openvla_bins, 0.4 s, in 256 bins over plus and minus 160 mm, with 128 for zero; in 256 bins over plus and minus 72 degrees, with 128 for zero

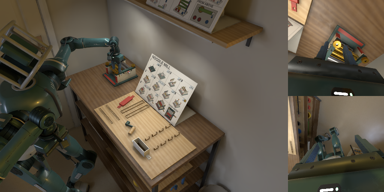R -330 227 870, 0 75 66, -39 60 -69, 110. L -196 -196 1623, 0 76 65, -83 -36 42, 44. Base. Camera 1854, 0 -76 -65

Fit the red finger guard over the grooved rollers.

128 128 128 128 128 128 255 150 181 93 128 131 130 101 128 128 128
